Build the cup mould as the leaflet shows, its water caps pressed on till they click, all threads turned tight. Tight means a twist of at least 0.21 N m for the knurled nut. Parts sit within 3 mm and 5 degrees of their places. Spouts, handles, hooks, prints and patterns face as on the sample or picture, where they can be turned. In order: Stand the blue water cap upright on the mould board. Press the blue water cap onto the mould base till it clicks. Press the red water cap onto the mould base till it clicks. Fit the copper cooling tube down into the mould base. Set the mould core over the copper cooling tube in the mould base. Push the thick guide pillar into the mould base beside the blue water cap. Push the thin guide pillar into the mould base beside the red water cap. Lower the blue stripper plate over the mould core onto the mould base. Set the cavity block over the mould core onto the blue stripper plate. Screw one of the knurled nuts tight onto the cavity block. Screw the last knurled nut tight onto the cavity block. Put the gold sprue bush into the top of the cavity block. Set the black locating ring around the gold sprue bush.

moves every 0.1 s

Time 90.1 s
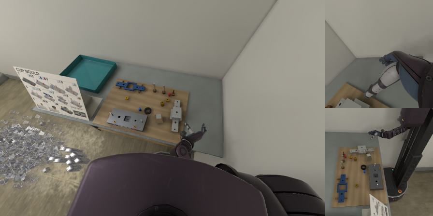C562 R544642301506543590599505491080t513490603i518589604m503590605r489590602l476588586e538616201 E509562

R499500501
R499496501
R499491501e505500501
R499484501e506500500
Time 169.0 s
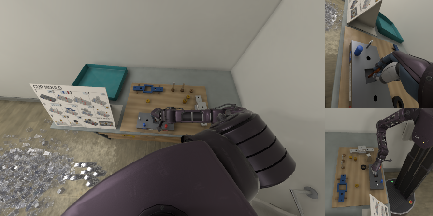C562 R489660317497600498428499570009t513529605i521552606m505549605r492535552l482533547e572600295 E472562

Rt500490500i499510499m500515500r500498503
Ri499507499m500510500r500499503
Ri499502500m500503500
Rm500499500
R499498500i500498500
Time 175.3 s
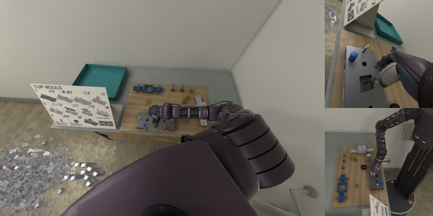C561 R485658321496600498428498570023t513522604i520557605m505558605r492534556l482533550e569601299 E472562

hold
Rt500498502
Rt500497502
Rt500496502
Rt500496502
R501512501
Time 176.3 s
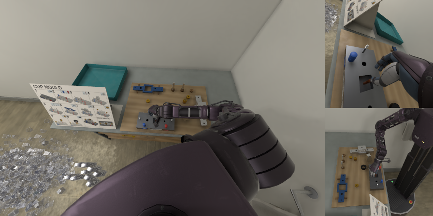C562 R485657321497600497428499570025t513520605i520557605m505558605r492534556l482533550e570600298 E472562

R502494497t499497501
R504491495t499500500
R506492492t500503499
R506495493
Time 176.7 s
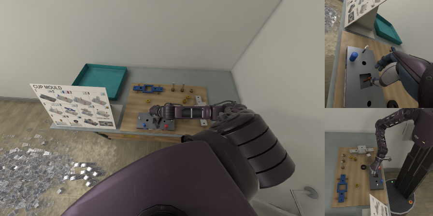C562 R487655319496600498428499570027t512518606i520557605m505558605r492534556l482533550e572599298 E472562

hold
hold
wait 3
Ri500502500
Rt500493501i500509502m500505501r500499504l501500501
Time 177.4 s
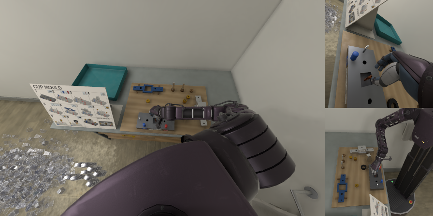C562 R488654318496600498428499570025t513521605i520558605m505558605r492534556l482533550e573599297 E472562

Rt500482501i499520502m500515502r500500520l501498511
Rt500473499i498527499m499525501r498521542l500508532
Rt500475498i498522497m498526499r497549542l495535540
Ri499513497m498518498r497551527l493553526
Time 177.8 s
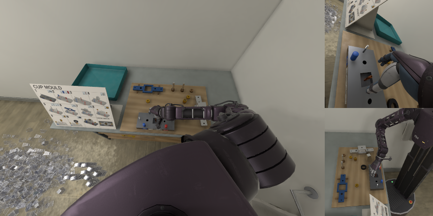C562 R488654318496600498428499570072t513497605i518584606m504580607r490549596l482539581e573599297 E472562

Rr500534508l494547506
Rr501516499l498526494
Rm500501500r501509498l500510495
hold
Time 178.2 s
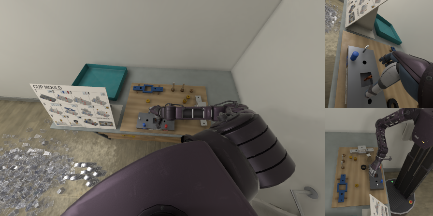C562 R488654318496600498428499570080t512490603i518589604m503589605r490588602l477586587e573599297 E472562

hold
Rr500501500
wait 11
R499499499t500502501i500498501m500499500r500499500l499500500
R501496499502498501500t500507501i499493501m500495500r500495500l500497502
R503492500504497502500t500506501i499493501
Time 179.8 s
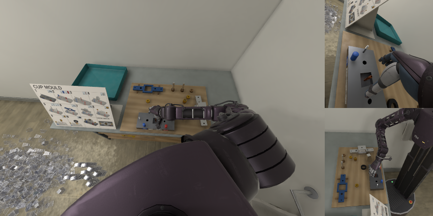C562 R488654318496600499428498569080t512491604i518587605m503588605r490588602l476584588e573598297 E472562

R510489501506495503500i500496500m500495500r500495500
R516488501508492504500i500501499m500496500r500496500
R523489501511489504500i500503498
R527491502512486503500i500503498
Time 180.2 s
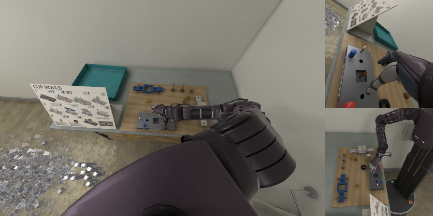C562 R494649319490599509422487561072t513496605i517579607m503582605r490583602l477583589e581592296 E472562

R530493502512484500500t500501500i500503498
R530494503511484498500t500500499i500504498
R530496503509483496500t500503500i500506498m500498500
R529497504507483494500t500515501i500499500m500495500
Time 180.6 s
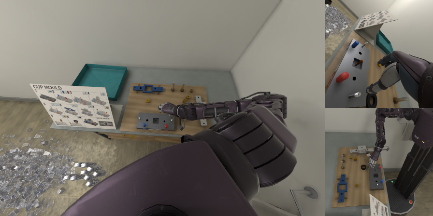C562 R506647321488597521410481539070t513498605i517579607m503582605r490582602l477583589e591578296 E472562

R529498504505483492500t500499500i501503498m501500500
R530499505503482491500i501503498m500502500
R530500504501482491500t500492499i501506498m500503500
R529500504500483491500i500505498
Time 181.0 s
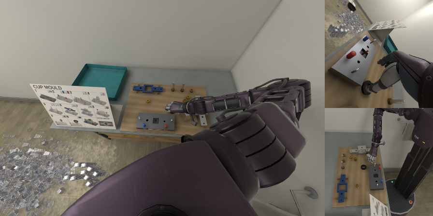C562 R518646323494597524402490515069t513498605i518579607m503582605r490582602l477583589e595565299 E472562

R524500504499486493500i500504498
R518501503498489494500t500501500i500505498
R514501502497492495500t500513501i500501500m500496500
R514501502497492496500t501525500i500495501m500493500
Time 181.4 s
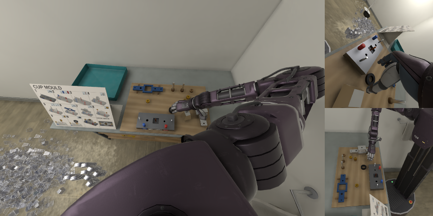C562 R526647324498598522400497500070t513498605i517579607m503582605r490582602l477583589e595557301 E472562

R515502503496492496500t500497500i500507498m500501500
R514502502495492497500i500504498m500503500
R513502501494492497500i500505498
R513502502493492498500i500502499
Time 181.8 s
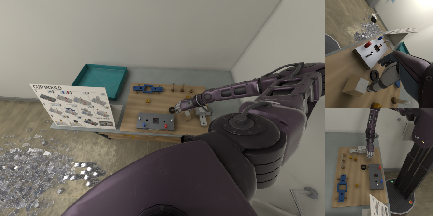C562 R533647325500599515401502488069t513499605i517580607m503581605r490582602l477583589e595555302 E472562

R516504503492492498500t500498499
R517505503491492499500i500503498
R514507502492493500500t500502500i500506498m500499500
R509507502493495501500t500515501i500499500m500496500
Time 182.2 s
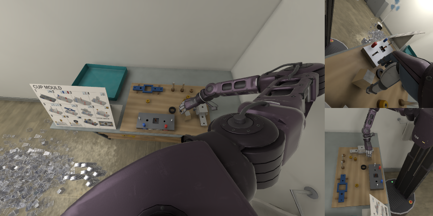C562 R540650326501600504402501478070t513497605i517579607m503581605r490582602l477583589e594556303 E472562

R504505501496497500500t501527500i500492501m500493500
Rt500497500i500504499m500501500
Rt500488499i501507498m500504500
Ri501510497
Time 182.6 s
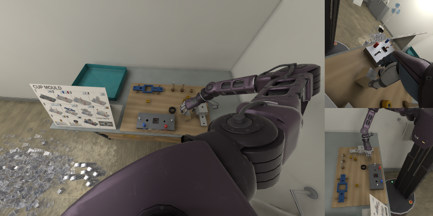C562 R541651326500600500403500475061t513505606i517578607m503579605r490582602l477583589e593558304 E472562

Ri500504498
Ri500503498
Ri500503498
Ri500503498
Ri500503498
Ri500503498
Ri500504498
Ri500504498
Ri501504498
Ri501504498
Ri501504498
Ri500503498
Rt500503500i500506498m500496500r500496500l500498501
R497504499500499500500t500504500i500497498m500495500r500495500l500497501
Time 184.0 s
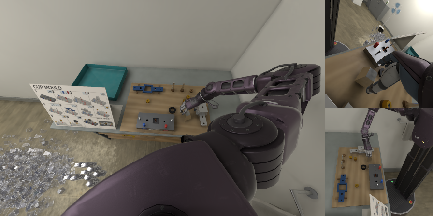C562 R541651326501600500403501475070t513498605i518579607m503581605r490581602l477582589e593558304 E472562

R496511499500498500500t500504500m500495500r500495500
R496520499500498500500t500504500m500497500l500497501e490512509
R497527499t500509500i500504500m500496500l500498501e487515511
R498531500500499500500t500501500i500504500m500499500
